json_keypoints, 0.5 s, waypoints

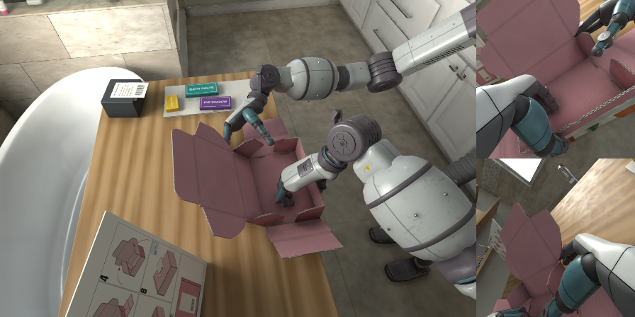R 810 -113 58, -11 98 -16, 94 5 -33, 114, tips 21 -9 153, 30 125 155, 6 125 155. L 682 41 32, -26 -1 -97, -97 -2 26, 60, tips 22 -17 153, 30 -97 154, 6 -98 154. Base. Camera 897 404 723, -7 -59 -81, -99 14 -2
{"right": {"points": [822.9, -230.8, 76.4, 746.6, -116.6, 80.1, 872.5, -109.4, 35.4], "thumb": [21.0, -9.2, 153.1], "index": [30.2, 124.9, 154.9], "middle": [5.8, 125.2, 154.6]}, "left": {"points": [712.4, 42.2, 148.5, 642.9, 40.2, 42.7, 720.6, 41.7, 22.2], "thumb": [22.3, -17.1, 153.4], "index": [30.3, -97.5, 154.3], "middle": [5.9, -98.5, 154.2]}, "base": [0.0, 0.0, 0.000]}

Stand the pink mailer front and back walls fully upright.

{"right": {"points": [763.8, -230.9, 88.1, 687.5, -116.9, 80.4, 819.1, -109.0, 57.2], "thumb": [21.2, -8.3, 153.2], "index": [29.2, 124.9, 154.9], "middle": [5.8, 125.6, 154.5]}, "left": {"points": [715.7, 41.3, 137.4, 639.5, 40.2, 34.6, 725.0, 42.2, 9.8], "thumb": [21.3, -18.2, 152.4], "index": [31.2, -117.6, 154.3], "middle": [5.9, -99.0, 154.6]}, "base": [-0.1, 0.0, 0.000]}
